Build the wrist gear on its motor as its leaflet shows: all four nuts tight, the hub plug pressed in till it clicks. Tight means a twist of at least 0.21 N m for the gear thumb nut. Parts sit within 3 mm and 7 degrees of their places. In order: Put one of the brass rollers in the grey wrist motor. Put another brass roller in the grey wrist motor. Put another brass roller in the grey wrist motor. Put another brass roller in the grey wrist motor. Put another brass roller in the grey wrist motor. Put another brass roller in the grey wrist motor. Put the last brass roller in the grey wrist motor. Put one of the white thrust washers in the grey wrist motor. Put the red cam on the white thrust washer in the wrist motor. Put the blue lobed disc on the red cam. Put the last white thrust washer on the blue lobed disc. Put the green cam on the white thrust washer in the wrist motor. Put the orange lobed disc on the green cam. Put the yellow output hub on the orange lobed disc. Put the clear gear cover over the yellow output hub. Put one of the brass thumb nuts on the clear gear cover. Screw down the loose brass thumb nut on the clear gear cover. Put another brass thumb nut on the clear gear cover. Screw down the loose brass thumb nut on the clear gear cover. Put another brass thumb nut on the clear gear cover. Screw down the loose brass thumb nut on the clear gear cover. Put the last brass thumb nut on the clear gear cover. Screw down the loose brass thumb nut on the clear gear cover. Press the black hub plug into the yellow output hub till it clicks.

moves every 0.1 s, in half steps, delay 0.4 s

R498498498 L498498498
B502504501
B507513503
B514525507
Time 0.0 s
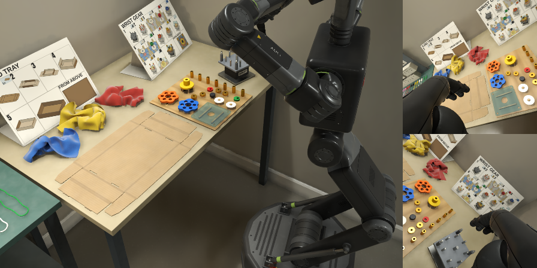C540 R555678655500600500406500535096t515488623i521606624m504606625r487607622l472604602e651608635 L539670578500600500594500465096t515512623i521394624m504394625r487393622l472396602e517619504

B521537510
B526547513
R488498492 B529553514
B530556515
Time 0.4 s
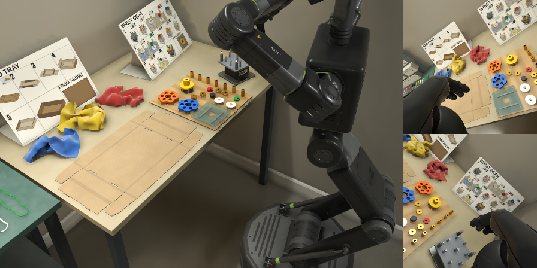C540 R551679652499600499406500534096t515488623i521606624m504606625r487607622l472604602e646607631 L536669575499600499594500466096t515512623i521394624m504394625r487393622l472396602e513619499

B529554514
B526548513
B522540511
B517529508
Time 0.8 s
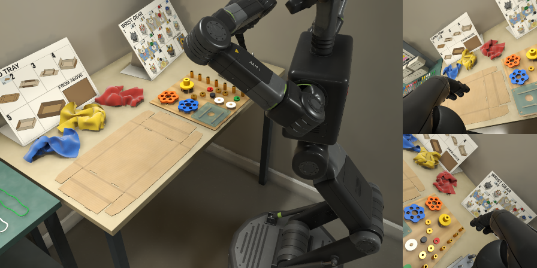C540 R529678635500600500405500531096t515488623i521606624m504606625r487607622l472604602e629607621 L517670558500600500595500469096t515512623i521394624m504394625r487393622l472396602e501620485

B510516504
hold
hold
hold
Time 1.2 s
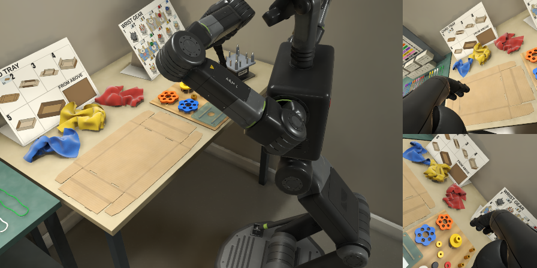C540 R509678618500600500404500527096t515488623i521606624m504606625r487607622l472604602e610608607 L500670540500600500596500472096t515512623i521394624m504394625r487393622l472396602e486619467

hold
L495500493
hold
hold
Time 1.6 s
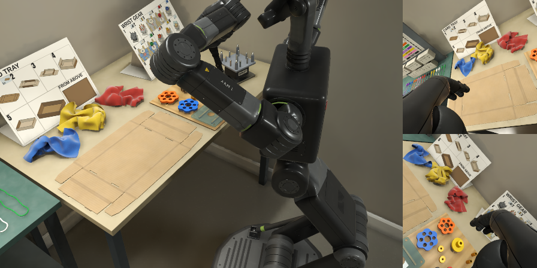C540 R507679616500600499404500527096t515488623i521606624m504606625r487607622l472604602e606608604 L498670539500600500596500473096t515512623i521394624m504394625r487393622l472396602e483619463

hold
hold
hold
hold
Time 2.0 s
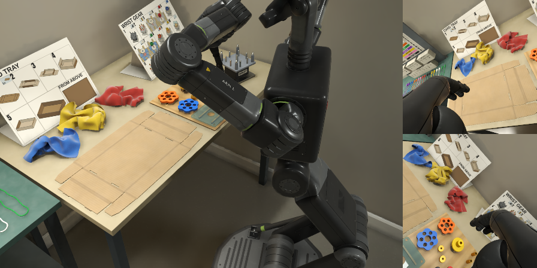C540 R507678616500600500404500527096t515488623i521606624m504606625r487607622l472604602e605608604 L498670538500600500596500473096t515512623i521394624m504394625r487393622l472396602e483619463

Ri499500500m500495500r500499500
Ri497500500m500471496r500482501l500495503
Ri495500500m501446477r501452490l503467506
Ri495500500m502447460r502437461l507440489
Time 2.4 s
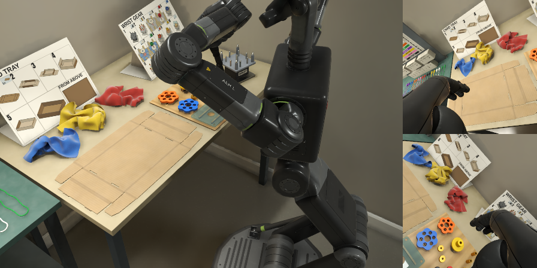C540 R507678616500600499404500527096t515488623i521606624m504606625r487607622l472604602e605608604 L498670539500600500596500473096t515512623i521394624m504394625r487393622l472396602e483619463

Rm502468455r502455449l507442460
Rm501489470r501481459l502469454
Rl501494468
Rr501500496l501501491
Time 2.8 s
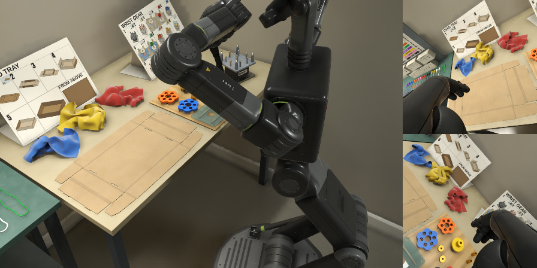C540 R507678616500600500404500527081t515488623i517605624m505564613r488572618l474584609e605608604 L498670539500600500596500473096t515512623i521394624m504394625r487393622l472396602e483619463

Rr501500498l501500498
R500500500r500500498l501500498
R506504509500504500500r500500498l500500498
R514512524500508500500r500500498e516516511
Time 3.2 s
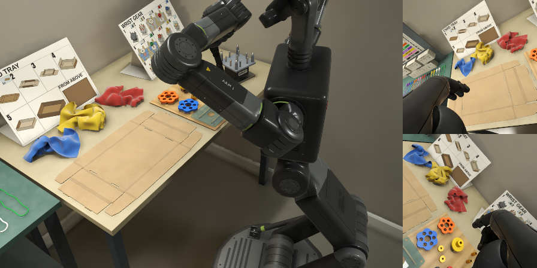C540 R507678616500600500404500527072t515488623i515605624m506544575r489540570l478539562e605608604 L498670539500600500596500473096t515512623i521394624m504394625r487393622l472396602e483619463

R528524540500514500500r500500498l500500499e526530522
R538536554500518500500e536544530
R546550563500522498500e539552534
R548564562500522498500e539562538
R547578557500524498500e538572540
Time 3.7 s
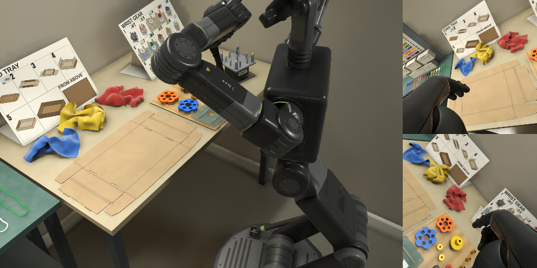C540 R509680618500600500404500530072t515488623i515605624m506544574r490540568l479539560e607609605 L498670539500600500596500473096t515512623i521394624m504394625r487393622l472396602e483619463

R541588547500522498500e532578541
R533594537499520496500e524582542
R523592526500516498500e515580540
R511586514502512498500e507576537
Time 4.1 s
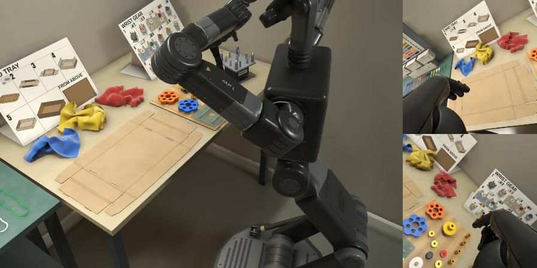C540 R519692632500600498410501544072t515488623i515605624m506544574r490540567l479539559e616623614 L498670539500600500596500473096t515512623i521394624m504394625r487393622l472396602e483619463

R501578504504508499500e500570535
R493568495e493562530
R489552494504502501500e492550524
R488538492e491538518
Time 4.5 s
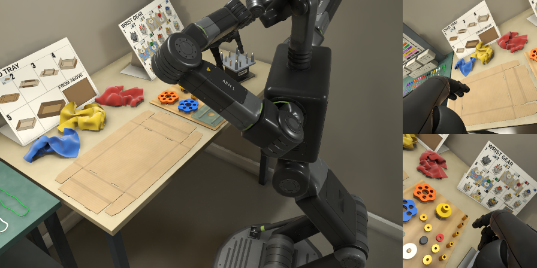C540 R525708639501600497416502555072t515488623i515605624m506544574r490540567l479539559e620636620 L498670539500600500596500473096t515512623i521394624m504394625r487393622l472396602e483619463

R491520494e494522511
hold
R498500498
hold
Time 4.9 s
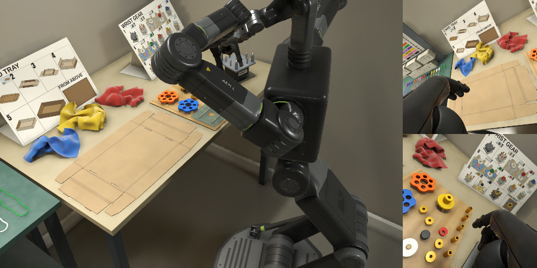C540 R524724639500600499418500558072t515488623i515605624m506544574r490540567l479539559e619650627 L498670539500600500596500473096t515512623i521394624m504394625r487393622l472396602e483619463

hold
hold
hold
hold
R497496496
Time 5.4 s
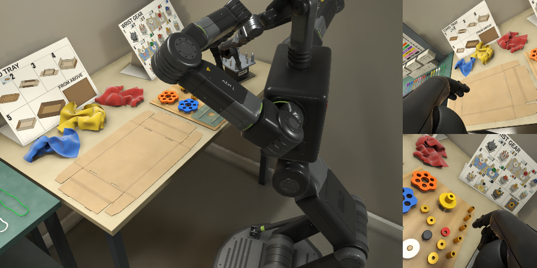C540 R524726639500600500419500558072t515488623i515605624m506544574r490540567l479539559e618651627 L498670539500600500596500473096t515512623i521394624m504394625r487393622l472396602e483619463

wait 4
R506522501502488500500 L493500471500496500500e511482472
R517548503502474500500 L485500440500490500500e514476441
R525572504500464500500 L479498406500486500500e507486413
R525582506500464502500 L476498389500484500500
R521582506500466502500 L472498379500484500500
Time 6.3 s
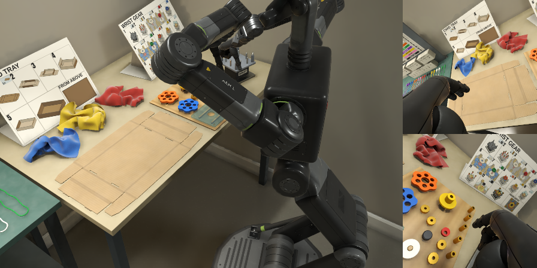C540 R523725639500600500419500558072t515488623i515605624m506544574r490540567l479539559e618651627 L498670539500600500596500473096t515512623i521394624m504394625r487393622l472396602e483619463

R517570505502472500500 L470498377500484500500
R511540502502484500500 L470498377500484498500
R504514499500494500500 L471498373498484498500e533526370
L473500373498484500500e551526367
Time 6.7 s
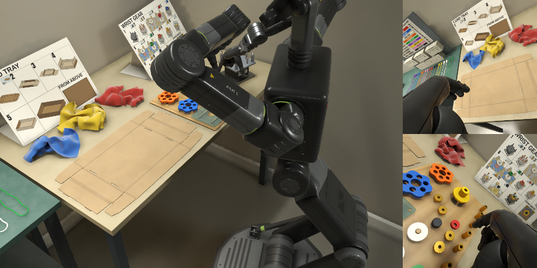C540 R528739640500600500408500539072t515488623i515605624m506544574r490540567l479539559e618650627 L495670523500600500598500481096t515512623i521394624m504394625r487393622l472396602e484617446

L473498375498484500500e553542375
L475500385498486500500e544558393
L476500399498486498500e541560409
L479500418498488500500
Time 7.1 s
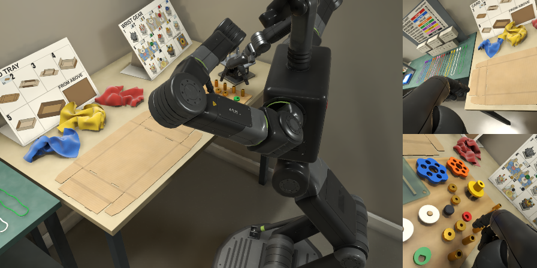C540 R530748641499600500404499526072t515488623i515605624m506544574r490540567l479539559e615651629 L489670495500600501600500493096t515512623i521394624m504394625r487393622l472396602e490624414

L483500438498490500500
L490498465498494500500
hold
hold
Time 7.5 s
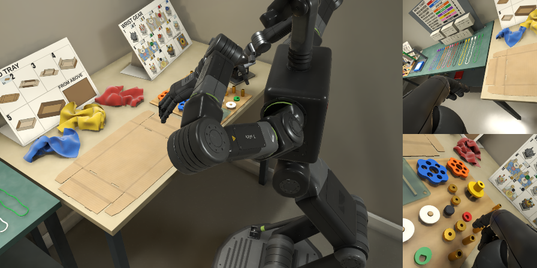C540 R531748640499600500404499527072t515488623i515605624m506544574r490540567l479539559e615651629 L485670474500600501600500502096t515512623i521394624m504394625r487393622l472396602e497634398

L496500501
hold
hold
hold
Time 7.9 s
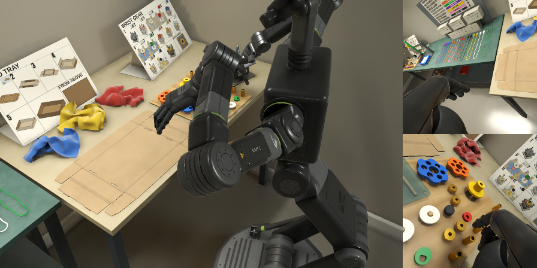C540 R531748640499600500404499527072t515488623i515605624m506544574r490540567l479539559e615651629 L483670466500600500600500507096t515512623i521394624m504394625r487393622l472396602e501639391

L493498497
hold
hold
hold
hold
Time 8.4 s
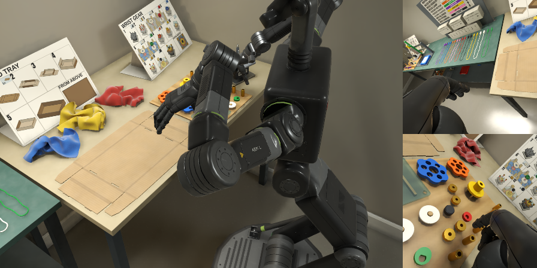C540 R530748640499600500404499527072t515488623i515605624m506544574r490540567l479539559e615651629 L483669466500600500600500507096t515512623i521394624m504394625r487393622l472396602e501640391

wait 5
R496506501t500505502i500490502
R496512501t500510502i500484502
R496516499t500511501i500484501
R498516498t500512500i500488500
R498516498t500510500i500489500
R498514500t500511500i500488500
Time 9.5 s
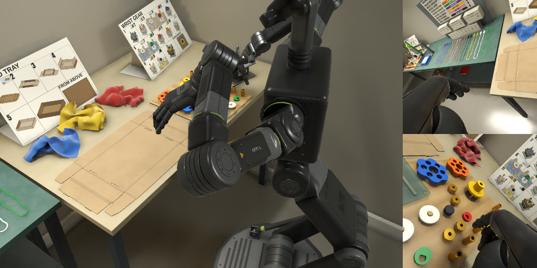C540 R530749641499600500404499527070t515489623i515603624m506544574r490540567l479539559e614652630 L483669466500600500600500507096t515512623i521394624m504394625r487393622l472396602e501640391

R498514500t500512500i500488500
R498516500500500498500t500510500i500495500
R498516500t500510500i500495500
R498514498t500509500
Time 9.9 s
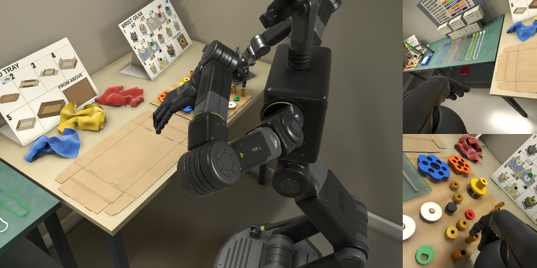C540 R530753641499600500404499527043t515505625i515583626m506544574r490540567l479539559e614655631 L483669466500600500600500507096t515512623i521394624m504394625r487393622l472396602e501640391

R498508498t500506499i501488498m500500499r500501499l500500499
Rt500500499i500498500m501500500l500501500
Rt500502500i500498500l500500501
Ri499504501m500500501l500500501
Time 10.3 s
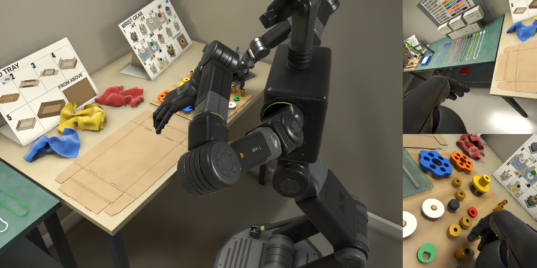C540 R530756641500600500404500527028t515516625i515575626m506543574r490540567l479539559e613657632 L483669466500600500600500507096t515512623i521394624m504394625r487393622l472396602e501640391

Rt500502500
Rt500503500i500495500
Rt500505500i500494500
Ri500494500
